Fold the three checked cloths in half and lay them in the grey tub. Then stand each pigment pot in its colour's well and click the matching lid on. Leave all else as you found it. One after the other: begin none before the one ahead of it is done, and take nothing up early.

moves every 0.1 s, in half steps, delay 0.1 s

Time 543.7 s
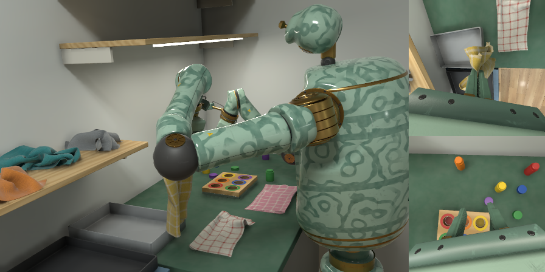C514 R504612641458588520521488597045e577613615 L477583515472595514566529431002e484561442

hold
hold
hold
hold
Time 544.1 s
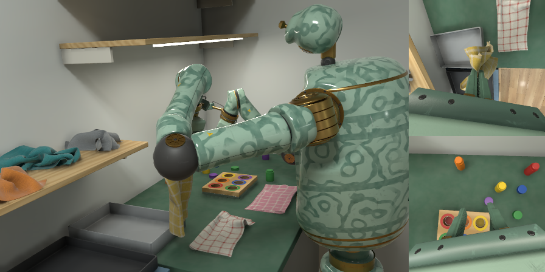C514 R504612641458588520521488597045e577613615 L477583515472595514566529431002e484561442

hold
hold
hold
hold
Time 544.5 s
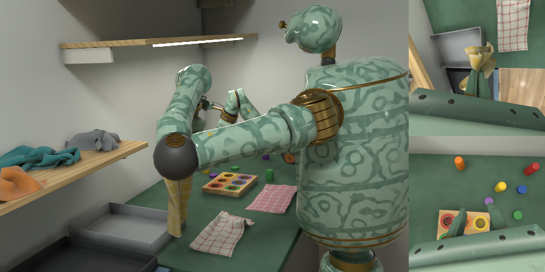C514 R504612641458588520521488597045e577613615 L477583515472595514566529431002e484561442

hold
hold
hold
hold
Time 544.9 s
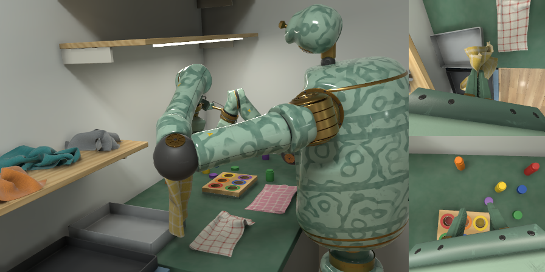C514 R504612641458588520521488597045e577613615 L477583515472595514566529431002e484561442

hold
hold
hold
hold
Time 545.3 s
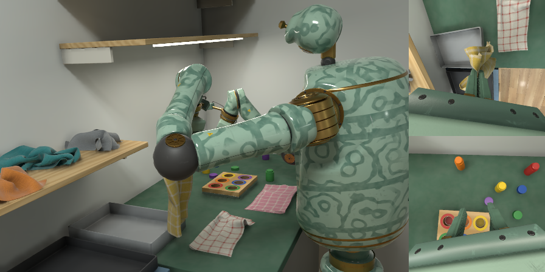C514 R504612641458588520521488597045e577613615 L477583515472595514566529431002e484561442

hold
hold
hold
L500506500
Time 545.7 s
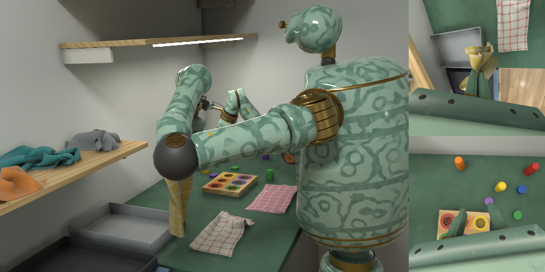C514 R504612641458588520521488597045e577613615 L477583515472595514566529431002e484561442

L500512500
L499522503
L497530504
L496536502
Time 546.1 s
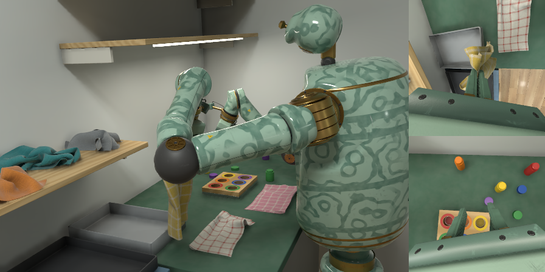C514 R504612641458588520521488597045e577613615 L476586515472595514566529431002e484563442

L495536503
L491534504
L486530507501498502500
L477522512502498504500e506534513
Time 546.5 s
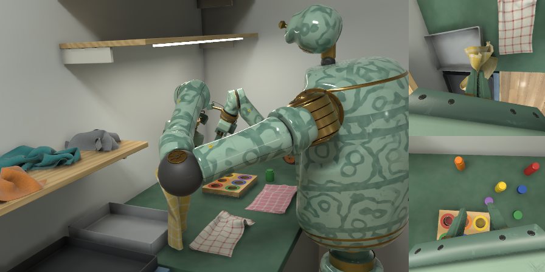C514 R504612641458588520521488597045e577613615 L475593516472595514566529431002e486570443

L470516515503498505500e505534515
L467514514504498507500e505530515
L467512514504496507500e505530515
L468512516505496506500
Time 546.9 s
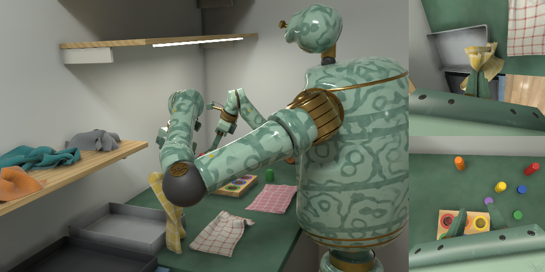C514 R504612641458588520522488597045e577613614 L469598519469594515566533432002e487577445

L468516516506496508500
L468518516507496510500
L468518516508494512500
L470518515508494512500
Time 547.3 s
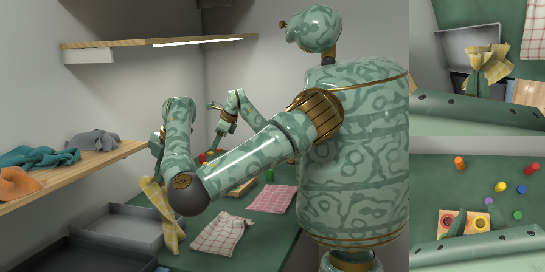C514 R504612641458588520522488597045e577613614 L462601522464592517567538436002e489584449

L471518514508496512500
L480512510507496510500
L487506506504496507500
hold
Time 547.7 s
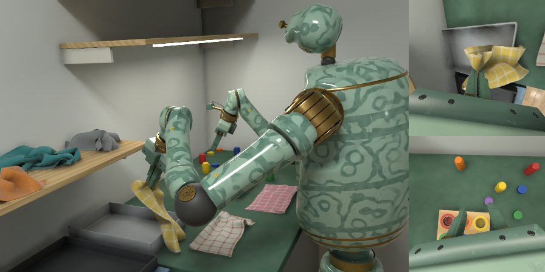C514 R504612641458588520521488597045e577613614 L455606525456588521566547441002e492590451

hold
hold
hold
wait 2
L497502504501502502500
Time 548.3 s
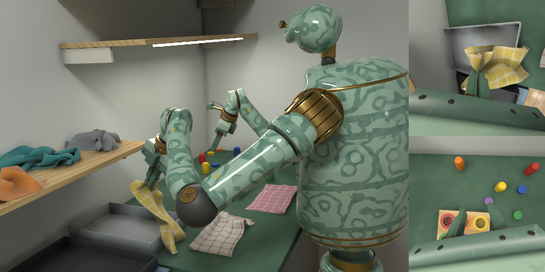C514 R504612641458588520521488597045e577613614 L454606526455587521566548442002e492591451

L493506508501504506500
L490512516501506511500e511522512
L486516521502508513500e513526516
L481518525501508515500
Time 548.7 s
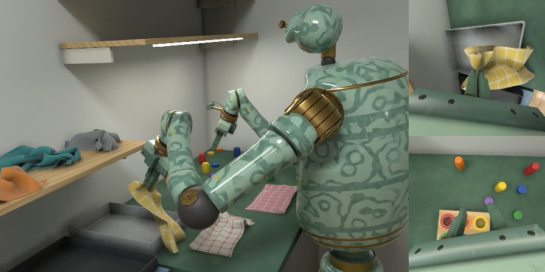C514 R504612641458588520521488597045e577613614 L453607528452585522562551440002e493593453

L479520526501508515500
L480520528501510515500
L482520527501510515500
L480522523501508515500
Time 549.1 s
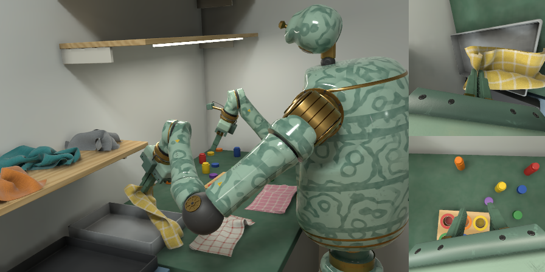C514 R504612641458588520521488597045e577613615 L449611533446580525554556437002e495598456

L479522522500506513500
L479522522499508512500
L479522520498508510500
L479520520498506510500
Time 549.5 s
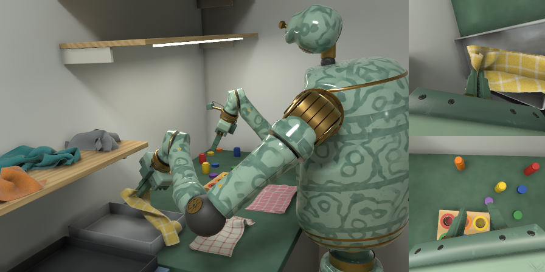C514 R504612641458588520522488597045e577613615 L443617539440574529544561434002e496600458

L479520517498506510500
L487514513499504507500
L491508509500502504500
hold
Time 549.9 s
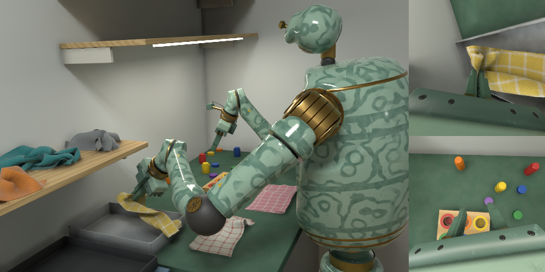C514 R504612641458588520522488597045e577613615 L439622542436571530537562431002e497600460

hold
hold
hold
hold
L498504501503500501500
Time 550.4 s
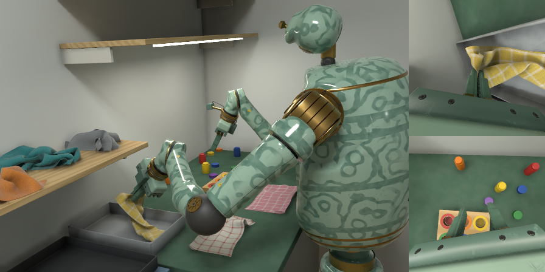C514 R504612641458588520521488597045e577613615 L438622543436571530536563431002e496600460

L494510501504498500500
L487518502507494501500
L484524504512490501500
L479528504514488502500
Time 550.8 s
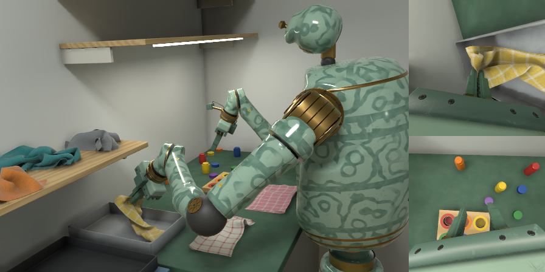C514 R504612641458588520521488597045e577613615 L437624543435570531538565434002e497601460

L477526503514488502500
L475524504513490500500
L471522505513490498500
L469520505513490498500
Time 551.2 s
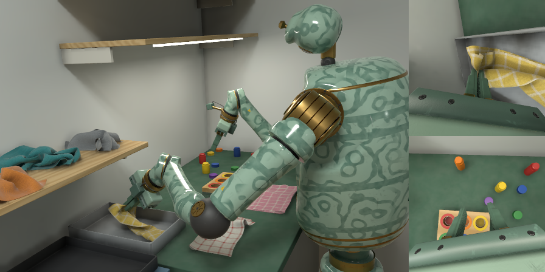C514 R504612641458588520521488597045e577613615 L431631544432566532543571444002e499603462

L469518505513490498500
L470518506513492498500
L467518505511490499500
L467516505510490497500
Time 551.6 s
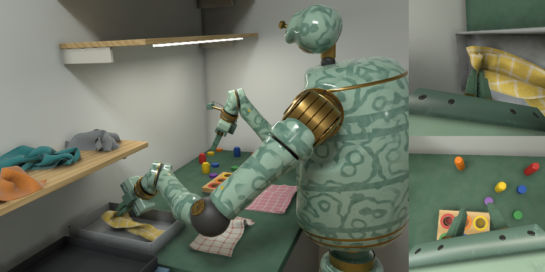C514 R504612641458588520522488597045e577613615 L425635545432565533548574453002e499604465

L467514505512490496500
L469514505512492496500
L470512504509492496500
L477508503507492496500
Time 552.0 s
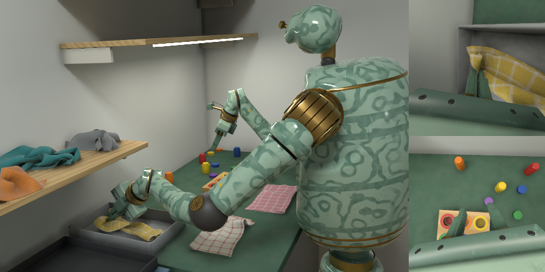C514 R504612641458588520522488597045e577613615 L418639547431564533553576463002e498603471

L486504503
L494500501502498499500
hold
hold
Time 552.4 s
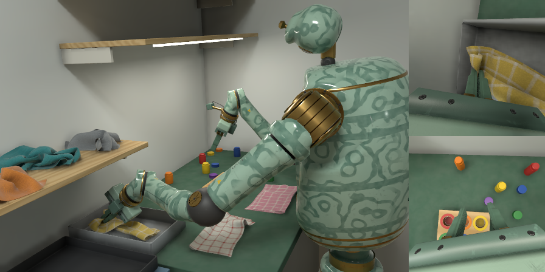C514 R504612641458588520522488597045e577613615 L413641548431564533556576469002e497602474

L500498500500500500510
L500498500500500500518
L500496500
L500496500500500500509
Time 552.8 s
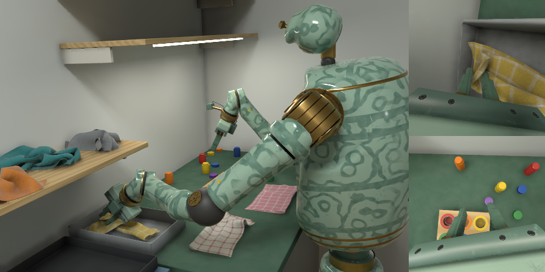C514 R504612641458588520521488597045e577613615 L413641548431565533557576469020e497601474

L500496500
L500496500
hold
L500498500
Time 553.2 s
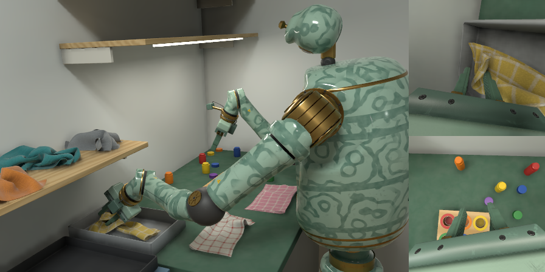C514 R504612641458588520521488597045e577613615 L413640548431565533557576469029e497601474

hold
hold
L505494497502500499503
L513486494503498501508
L523478488502498499500
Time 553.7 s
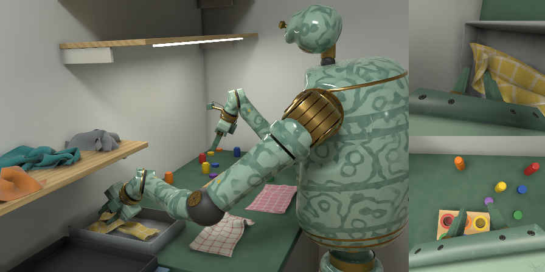C514 R504612641458588520521488597045e577613615 L413639547431564533557576470037e497601474

L532470484502498499500
L538470483504498498500
L541472479501498497500
L546476479498498496500
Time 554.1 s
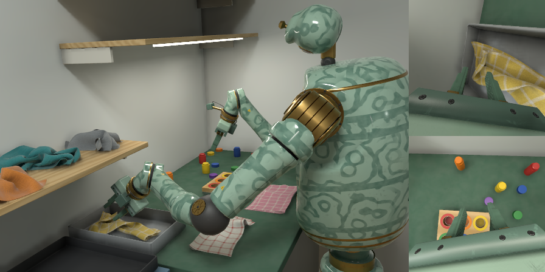C514 R504612641458588520521488597045e577613615 L421633544431564533558577472037e499604467

L547480478497498495503
L549480478499500494500
L548480476497500495500
L548482476496500491500
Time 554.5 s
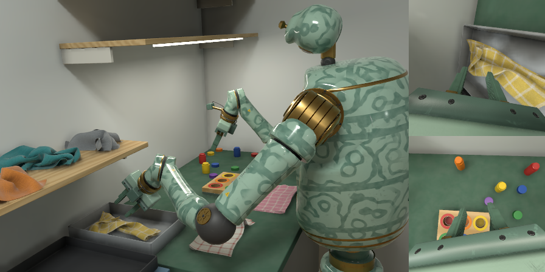C514 R504612641457588520521488597045e577613615 L431628539433567532561574471040e502606460

L549484478493500486500
L551484477489500479500
L550484475489500474500
L550484475489500474500
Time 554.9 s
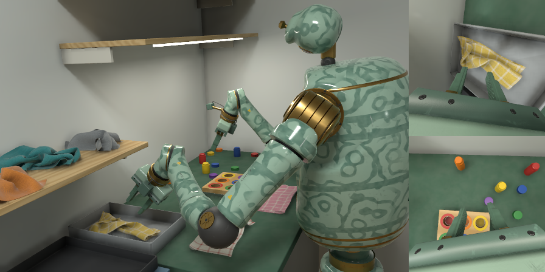C514 R504612641458588520521488597045e577613615 L442625534442576528569565467040e503607457

L547486478488500477500
L535490485489500483500
L521492489495500489500
L511496495497500495500
